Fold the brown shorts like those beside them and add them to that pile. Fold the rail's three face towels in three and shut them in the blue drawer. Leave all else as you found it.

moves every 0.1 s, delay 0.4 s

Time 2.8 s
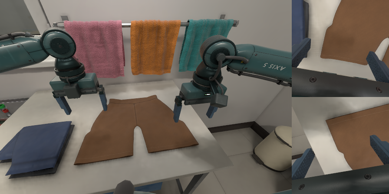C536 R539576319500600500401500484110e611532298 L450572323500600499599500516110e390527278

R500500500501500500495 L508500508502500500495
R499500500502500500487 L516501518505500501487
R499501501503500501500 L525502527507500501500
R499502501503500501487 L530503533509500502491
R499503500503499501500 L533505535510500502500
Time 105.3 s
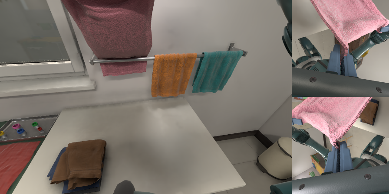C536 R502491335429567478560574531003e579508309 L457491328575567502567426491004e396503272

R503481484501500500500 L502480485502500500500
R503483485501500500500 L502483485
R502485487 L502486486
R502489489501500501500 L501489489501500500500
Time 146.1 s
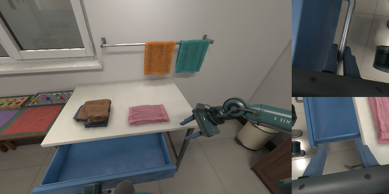C536 R541611330440579512485474596056e628553273 L460666286532586539515536408012e382574259

L504504486
L504505486
L504505487
L504505488498501500500
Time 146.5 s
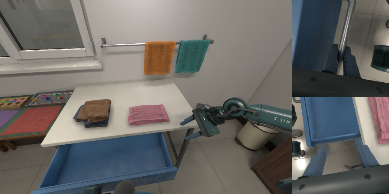C536 R541611330440579512485474596056e628553273 L461666283531586540515537408012e381576257

hold
hold
L503505492
hold
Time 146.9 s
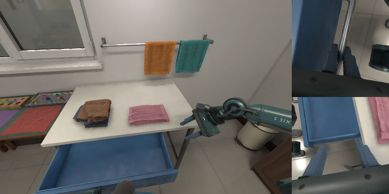C536 R541611330440579512485474596056e628553273 L461666281531586540515537408012e381576256

hold
B497500500
B494500500
B491500500
B488500500
B486500500
B485500501
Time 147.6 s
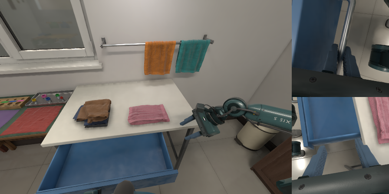C536 R541611330440579512485474596056e628553272 L461666281531586540515537408012e381576255

B485500501
B485500500
B486500500
B487500500
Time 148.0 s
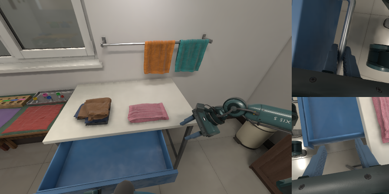C536 R541611330440579512485474596056e628553272 L461666281531586540515537408012e381576255

B489500500
B491500500
B493500500
hold
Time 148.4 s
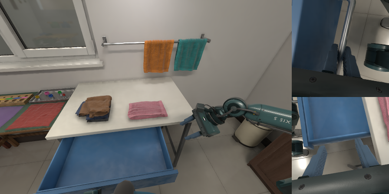C536 R541611330440579512485474596056e628553272 L461666281531586540515537408012e381576256

R500500500500499500500
hold
hold
hold
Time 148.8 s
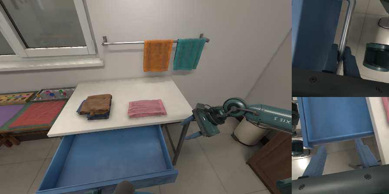C536 R541611330440579512485474596056e628553273 L461666281531586540515537408012e381576256

L500499500500500500522
hold
hold
hold
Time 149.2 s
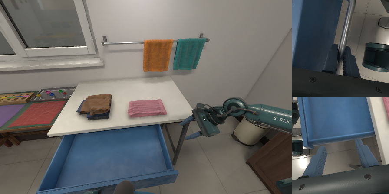C536 R541611330440579512484474595056e628553273 L461666281531586540515537408012e381576256

hold
hold
hold
L496492495500500500503
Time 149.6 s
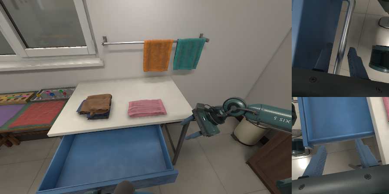C536 R541610330440579512485474595056e628553273 L461665281531586540515538408034e381576256

L492483490500500500509
R500501500 L491474489499500500500e484484482
L493467492498500499508e483480481
L496459497497501498500
L500457502495501497508
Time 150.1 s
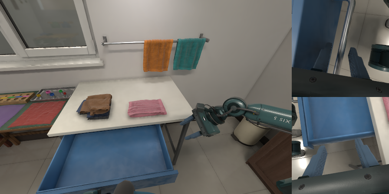C536 R541610330440579512485474595056e628553273 L460663279531586540515537408041e379574253

L501459507493501496500
L501463510493501496503
R499500502499500499500 L502471513495501497500
R499501504499500498503 L504478517497501497500
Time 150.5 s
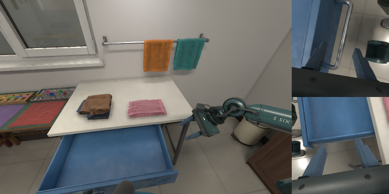C536 R541611331440579512485474595056e628553273 L458650277533587538515535407051e374567248

R498502508499501498500 L506482524497500498500
R496503511498501498500 L508483529497500499503
R494503514498501498500 L512484534497500499500
R493503517498500498503 L513486539497500499500
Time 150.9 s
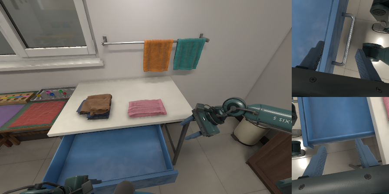C536 R541611331440580511484475596056e627553273 L458635281538588530515526405062e370555248

R493504520499500498500 L515487541497500498500
R492505521499501498500 L516489543498500498503
R492505522498501498500 L516490544498500499500
R491504522498501498504 L516492544497501499500
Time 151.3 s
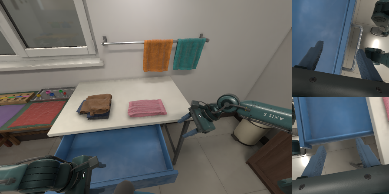C536 R539612335443582510485478596059e625556278 L461627293540588526515521404065e373549257

R491505522499500498500 L515494544497501499500e523493528
R492505522499500498500 L514496543498500499503e523497525
R493505521499501498500 L512498540498500499500e521501522
R493506520498501498500 L511500539e523505520
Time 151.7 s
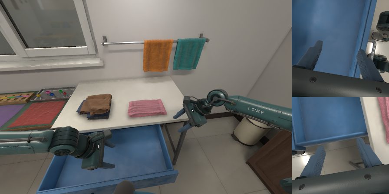C536 R536614344446583508485480597062e619560286 L467622311541588523515518403068e381544271

R493506521498500498500 L510501539499499499500e522506518
R492506522499500498504 L510501539
R492507522499500498500 L510501539499500500500
R493506522498501499504 L510502539
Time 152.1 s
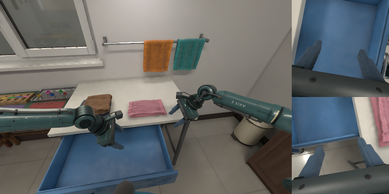C536 R532616353448585507485483597066e612563294 L473621329543589519515514402071e391543281

R492507523498501499500 L509503540
R492508523 L509504540499499500500
R493507522499500498500 L507504536
R494506520 L507504532
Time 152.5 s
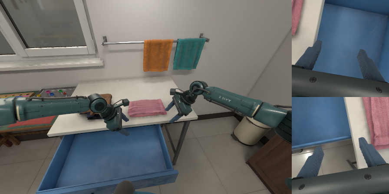C536 R529619363451587504484486598071e601565303 L478621348543589517515512402071e403547291

R495505515499500499500 L505503524500500500500
R497504510 L503503517
L501501509
hold
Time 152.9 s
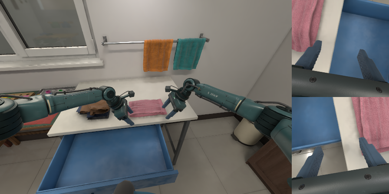C536 R526621372452588503484489598071e594566308 L482622362543589516515510402071e414552295

R500500500
hold
hold
R500500500
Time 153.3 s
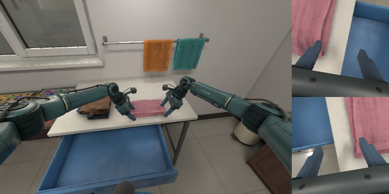C536 R524623376453588502484490598071e588566310 L483623370543589516515510402071e422555298

B505500500
B517501498
B531501497
B540501496
B537501497
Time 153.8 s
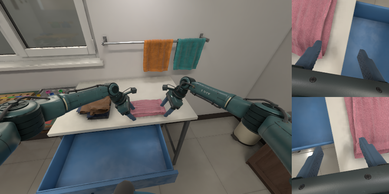C536 R524623376453588502484490598071e588566310 L483623370543589516515510402071e422555298

B524501498
hold
hold
hold
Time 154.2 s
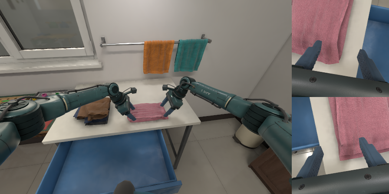C536 R524623376453588502484490598071e588566310 L483623369543589516515510402071e422555297

hold
hold
hold
L500500500
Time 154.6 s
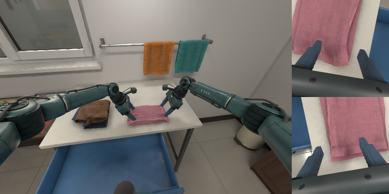C536 R524623376453588502484489598071e588566311 L483623370543589516515510402071e422555298

hold
hold
hold
hold
R499502500 L501502500
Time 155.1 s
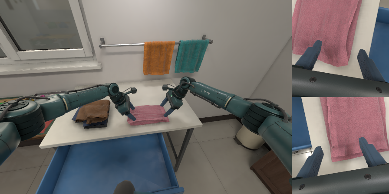C536 R524623376453588502484490598071e588566310 L483623370543589516515510402071e422555298

R498505500 L501504499
R498506500 L502505499
R498506500501500500500 L502505499
R498506499 L502506499501499500500
R498506499 L501506499
R499506500 L501505499
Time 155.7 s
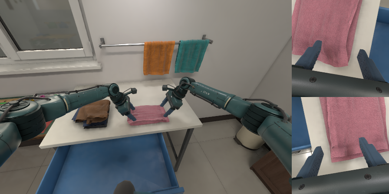C536 R524624376453588502484490598071e587567310 L484624369543589516515510402071e422556298

R498506500 L501505499
R499506500 L502506499
R499505500501499500500 L501506499501500500500
R500506500 L501505500
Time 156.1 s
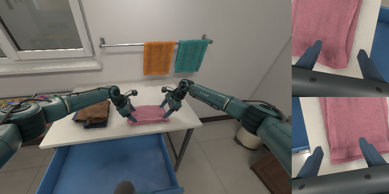C536 R523626376453588503484489598071e587568310 L484626369543589517516511402071e422557298

R499506500 L500505499
R499506500 L501506500
R499506500 L500506500
R500506499 L501506500
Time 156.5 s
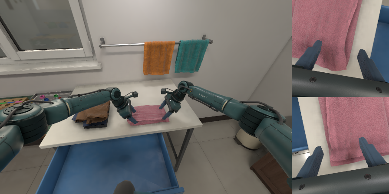C536 R523629376453588503483488598071e586569310 L485629369543588518516512402071e423559297

R500506499 L501506499
R500506500 L501506499
R499506500 L500505500
R499505500 L500505500
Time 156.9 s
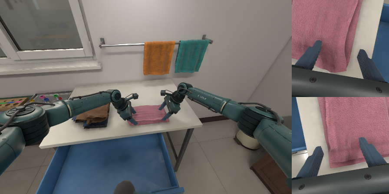C536 R522631376453588503484488598071e586570310 L485631369543588518516512402071e423560297

R500506500 L500505500
R501506500 L500506500
R500506500 L500506500
R500506500 L500506500
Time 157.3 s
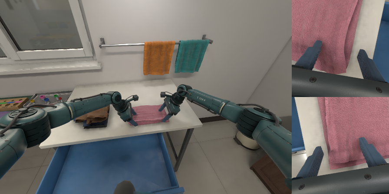C536 R522634376453588503483488598071e585571310 L485633368543588518516512402071e424562297

R500506500 L500505500
R500504500 L500504500
hold
hold
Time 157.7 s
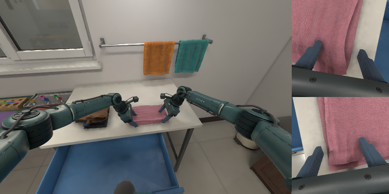C536 R522636376453588503483488598071e584572310 L485636368543588518516512402071e425563297

hold
R500501500 L500501500
R499502500 L501502500
R498503500 L502503500
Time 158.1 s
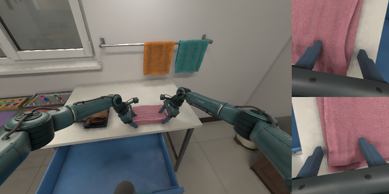C536 R522638376453588503483488598071e584573310 L485637368543588518516512402071e425564297

R498503500 L502503501
R499503500 L501503501
R499503500 L501503500
R498503500 L501503500
hold
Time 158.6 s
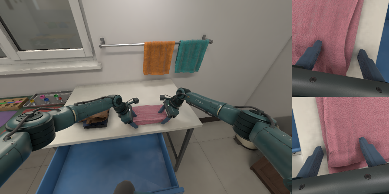C536 R522639376453588503483488598071e583573310 L486638369543588518516512402071e426564297

L501504500
hold
hold
R498503500500500500493 L501504500500500500493
R498503501 L501504501
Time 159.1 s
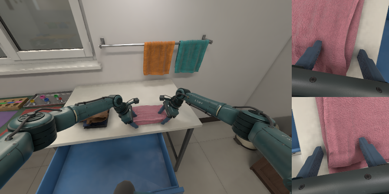C536 R522639376454588503483488598071e583573310 L486638369543588518516512402071e427565297

R498503503500500500487 L501504503500500500487
L500503503
R500502503500500500493 L499503503500499500492
R500503503 L499503503
R499503503499500500493 L500504502499500500494
R499503503 L500504502
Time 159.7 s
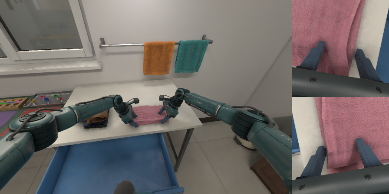C536 R521639376454589503483488598058e582573311 L486638370543588518516512402058e428565297

R500504502499500500493 L500504502499500500493
R500504502 L500504502
R500504502499500500493 L500504501499500500493
R500504503 L500504502
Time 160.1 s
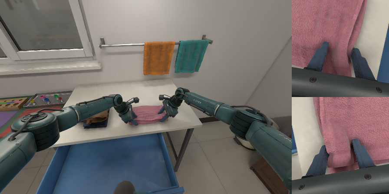C536 R521639378453588504483487598044e580573311 L486638371543588519517513402045e429565297

R500505502499500499493 L500505502499500501493
R500505502 L499505502
R500505502499500499493 L499505501498501500492
R500505502 L499505502
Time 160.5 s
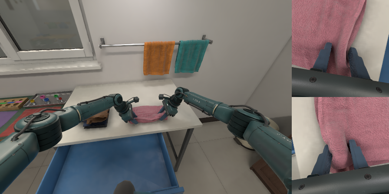C536 R520639379453588504484487598032e579573312 L486638372543588519517513402032e430566298

R501505502499500500492 L499505502499500500491
R501505502 L499505502
R501505502499500499492 L499505502499500501492
R501505503 L499505503
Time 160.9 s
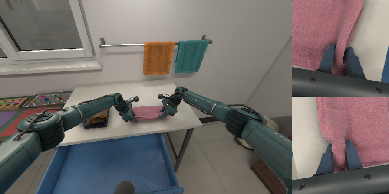C536 R520639380453588504484487598020e577573312 L486638374543588519517513402021e432566298

R501505503499500499494 L499505503499500500493
R501505504499500499494 L498505503499500500493
R501505504500500499494 L498505502499500500493
hold
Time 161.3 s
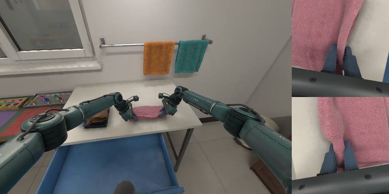C536 R520639381453588504484487598013e576573313 L485638375543588519516513402014e435566298

L499505501
hold
hold
hold
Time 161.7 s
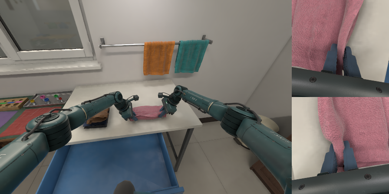C536 R520639382453588503483488598012e574572314 L485638375544588518516512402013e436567298

R502499501 L498500501
R502493500 L498494501500499501500
R502485500499501500500 L499486501
R501478500 L500479500500500501500
R501474500 L500476500500500501500
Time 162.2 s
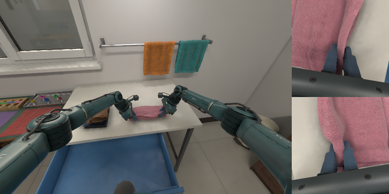C536 R520639382453588504483487598012e575572313 L485637376544588518516512402013e436566299

R501475500 L500476499
R500478499 L499478499
R500481499 L500481499
R501486499 L500486500
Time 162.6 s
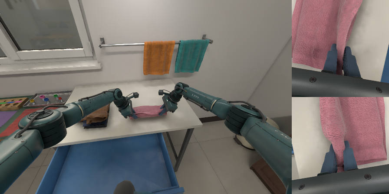C536 R520633382453588503484488598012e577570313 L485632375543589518517512402013e433563298

R501490499 L500490500
R500495500 L500495500
hold
L500500500
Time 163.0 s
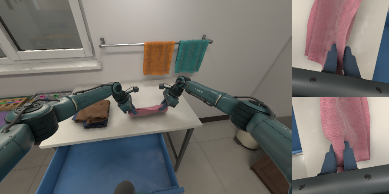C536 R520624382453588503484488598012e581566313 L485623375542589518517512402013e428558299

R500500500
R500498500 L500498499
R500490499 L500490499e496490501
R500481498500499499500 L499480499
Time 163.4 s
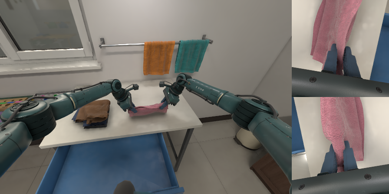C536 R520621381453588503484488598012e581565313 L485620375542589518517512402013e428557299

R499471496 L498470497
R497467494 L498467494
R496470491 L497469492500501499500
R495475490 L496475490
R491481487 L492481487
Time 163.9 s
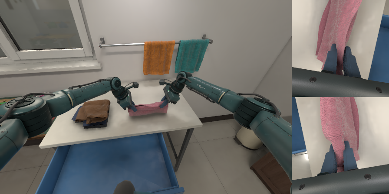C536 R520617381454589503484488598012e582563314 L485616374542589518517512402013e426553299

R486485484 L487485483499500500500
R480488480499499500500 L481487480e471488489
R475489477498499500500e500497500 L476489477498500500500e467488485
R472491474 L471491474e465492482
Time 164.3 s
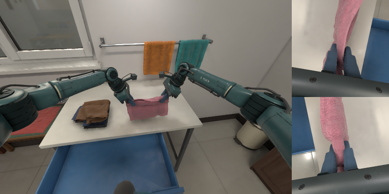C536 R519605378454589503483488598012e586558314 L484604371543588518516512402013e419547298

R470493473499500499500e499498500 L470493473e465495479
R470495474499500499500e493500503 L471494474499500499500e468495479
R471498475498500500500 L472497475498500499500
R472501476498500500500 L472500476
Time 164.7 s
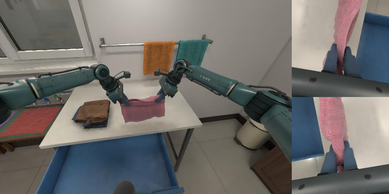C536 R511599370454589502483489598012e587557313 L477598363543589517517511402013e408542293

R472504476 L471504476498500500500
R470507475499500500500 L470507475
R470509475498500500500 L470510475
R471513476 L471512475499501500500e479503474
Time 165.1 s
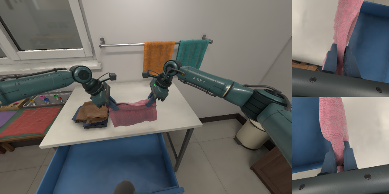C536 R497597357454589500483491598012e584557315 L463596351544589516517509402013e391540281

R473514479499500500500 L473513478498501500500e483501477
R478515483499500500500 L477515483498500500500
R483516487 L482517487
R488518492499500500500 L487519491499500500500
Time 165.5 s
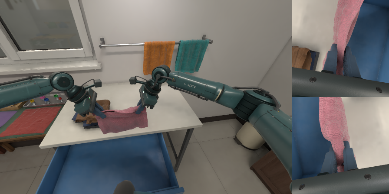C536 R486599348455589499483493598012e579559316 L452598341544589515517508402013e383542273

R491522495 L491521495
R494525498499500500500 L494525498499500500500
R495529498 L495529498
R496534498499500500500 L495534498
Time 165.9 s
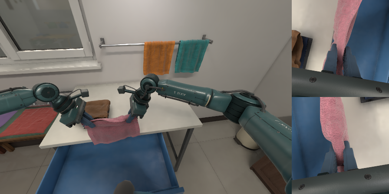C536 R477605340455589498483494598012e573562317 L442605334544589513516506402013e377544264

R496537499 L496536498
R498535500 L497535499499500500500e504512504
R499532499 L498532499e505510506
R500525499 L499525500
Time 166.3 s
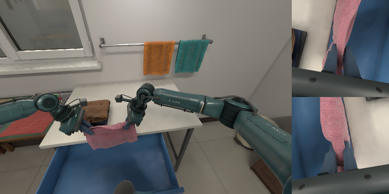C536 R474616338455589496483495598012e570567316 L439615332544589511516504401013e376548263

R500517500499500499500 L499517500
R500509500 L499509500
R500503500
hold
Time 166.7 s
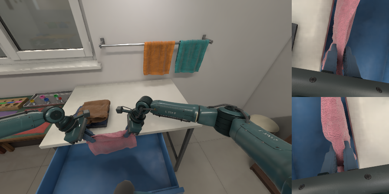C536 R472632338455589496483496598012e567575313 L438631331544589510516503401013e378554265

hold
hold
hold
hold
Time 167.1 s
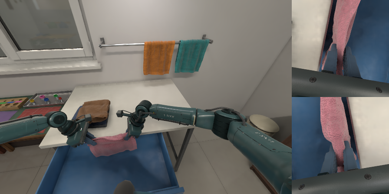C536 R472635338456589495483497598012e567576313 L438634331544589511516504401013e379556265

hold
hold
hold
hold
